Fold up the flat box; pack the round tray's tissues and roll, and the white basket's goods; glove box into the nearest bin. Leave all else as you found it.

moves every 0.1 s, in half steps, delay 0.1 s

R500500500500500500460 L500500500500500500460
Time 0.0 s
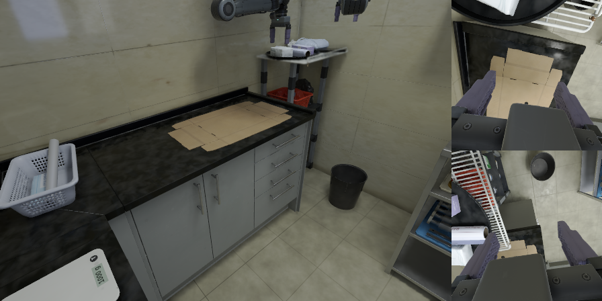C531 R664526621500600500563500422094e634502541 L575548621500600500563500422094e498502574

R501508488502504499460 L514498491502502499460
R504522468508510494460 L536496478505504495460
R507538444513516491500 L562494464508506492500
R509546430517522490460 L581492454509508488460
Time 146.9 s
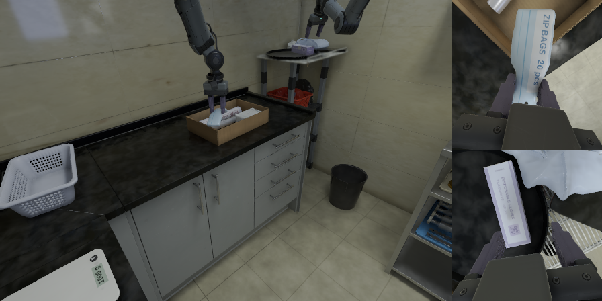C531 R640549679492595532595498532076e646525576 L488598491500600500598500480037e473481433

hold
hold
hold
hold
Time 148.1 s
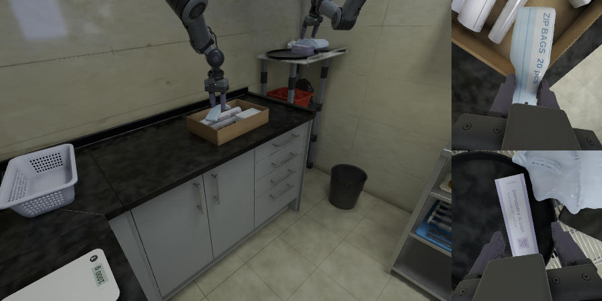C531 R633551686490595529593499536076e644520582 L488599508500600500593500462037e476496442

R483502519 L507504609500534500500
R495500505500500500500 L506502602500532500500
L504502585500528502500
L503502566500522500500
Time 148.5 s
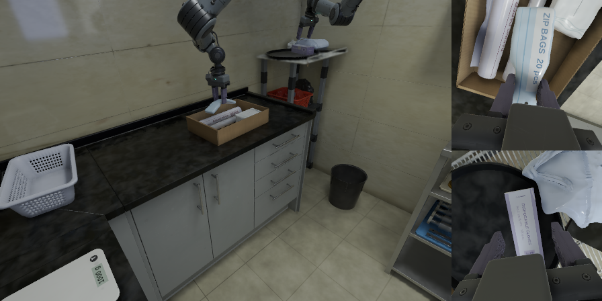C531 R629551691488595529593500538076e642516586 L489600531500600500580500439037e480509461

L502502535500512500500
L500500510
R500502498
hold
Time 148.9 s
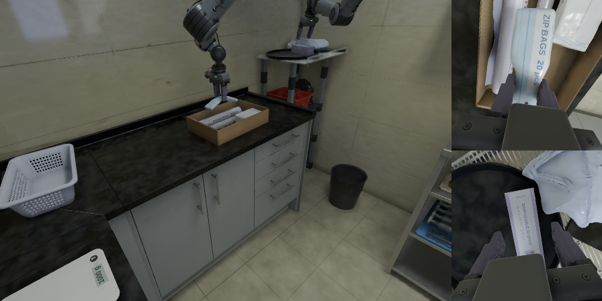C531 R628551691488595529593500538076e642516586 L490600540500600500573500431037e481511470

hold
hold
hold
hold
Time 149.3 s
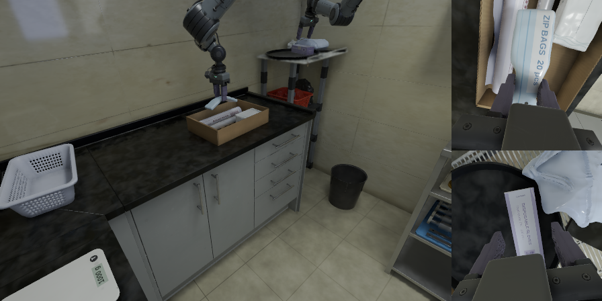C531 R629552691488595529593500538076e642516586 L490600540500600500573500431037e481511470

hold
hold
hold
hold
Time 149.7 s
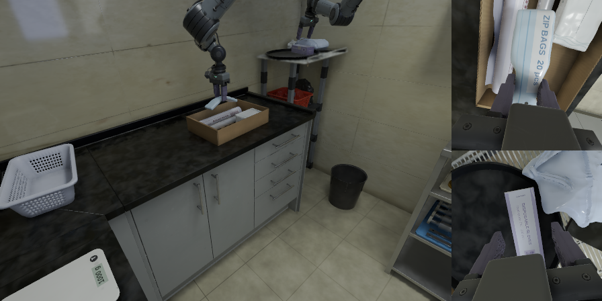C531 R629552691488595529593500538076e642516586 L490600540500600500573500431037e481511470

hold
hold
hold
hold
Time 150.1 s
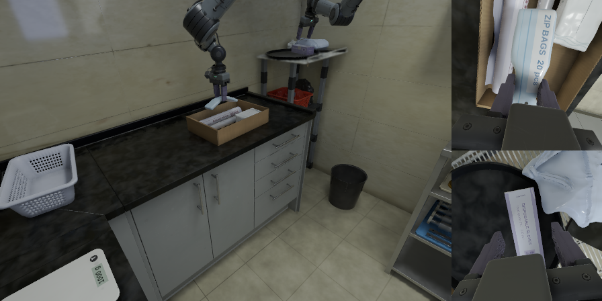C531 R629552691488595529593500538076e642516586 L490600540500600500573500431037e481511470

hold
hold
hold
hold
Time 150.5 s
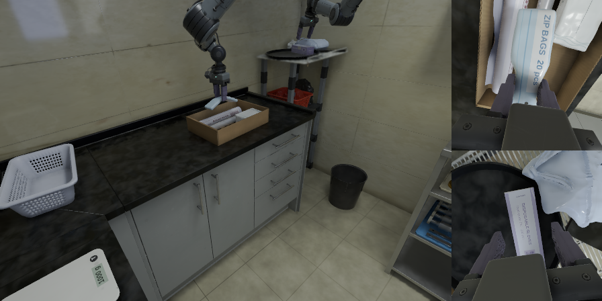C531 R629552691488595529593500538076e642516586 L490600540500600500573500431037e481511470

hold
hold
hold
hold
hold
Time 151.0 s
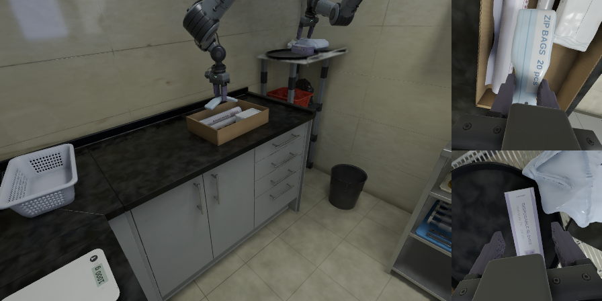C531 R629552691488595529593500538076e642516586 L490600540500600500573500431037e481511470

hold
hold
hold
hold
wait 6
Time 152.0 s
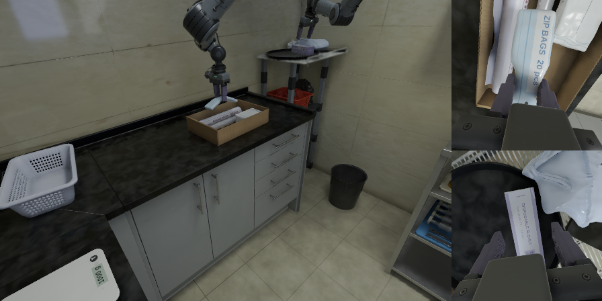C531 R629552691488595529593500538076e642516586 L490600540500600500573500431037e481511470

hold
hold
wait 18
R496516499
R492532500500502500500
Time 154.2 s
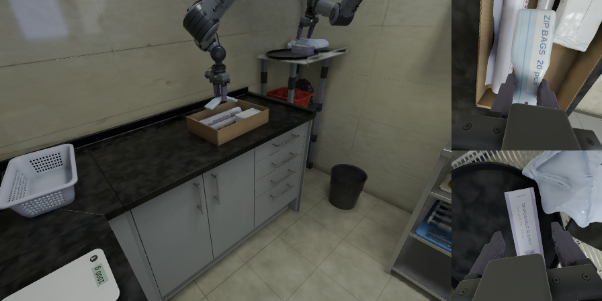C531 R629552691488595529593500538076e642516586 L490600540500600500573500431037e481511470

R492536498
R496530499
R500518500
hold
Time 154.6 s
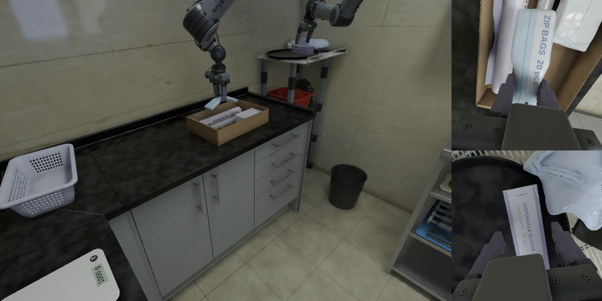C531 R627559691489595529593500537076e643517585 L490600540500600500573500431037e481511470

hold
R500500500
hold
hold
R500500498
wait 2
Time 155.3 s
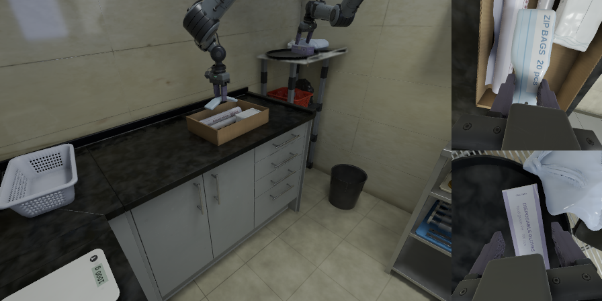C531 R627559691489595529593500537076e643517585 L490600540500600500573500431037e481511470

hold
hold
hold
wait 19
R498516500 L502528500
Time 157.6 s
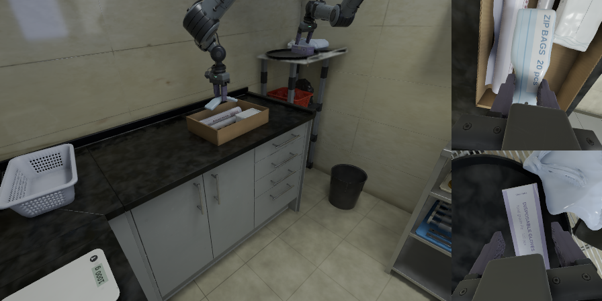C531 R627559690489595529593500537076e643517585 L490600540500600500573500431037e481511470

R499532498 L502556499
R500542498 L503572497
R500544500 L500574498
R500538500 L500568502
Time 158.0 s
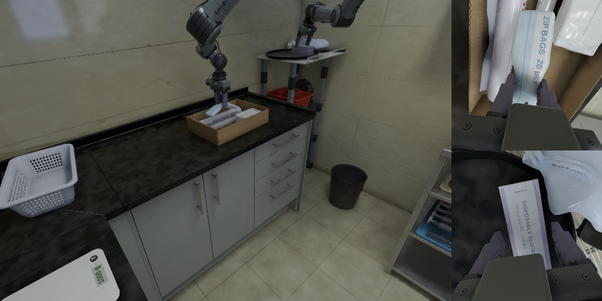C531 R627565690489595528593500537076e643518585 L490610540500600500573500431037e484514471

R502530500 L500560500
R500518500 L500546500
L502532500
L500516502
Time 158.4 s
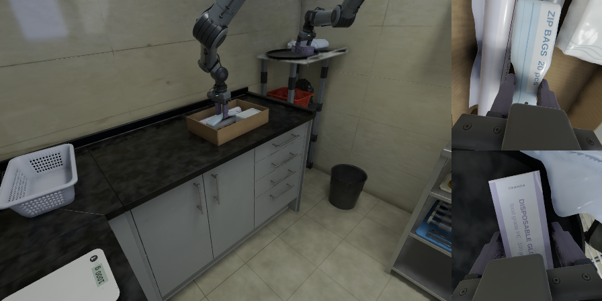C531 R627572690489595529593500537076e643518584 L490624540500600500573500431037e488518474

hold
hold
R500500500500500500481 L500500500500500500523
hold
hold
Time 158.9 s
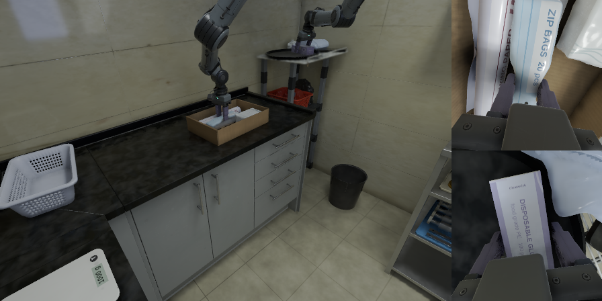C531 R627572690489595529593500537076e643518584 L490626540500600500573500431037e489519475

L500498500
hold
hold
hold
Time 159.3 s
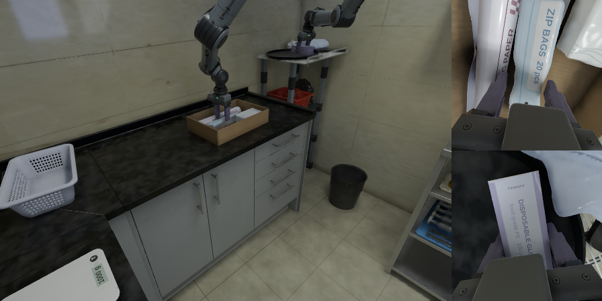C531 R627572690489595529593500537060e643518584 L490626540500600500573500431060e489519475

hold
hold
hold
hold
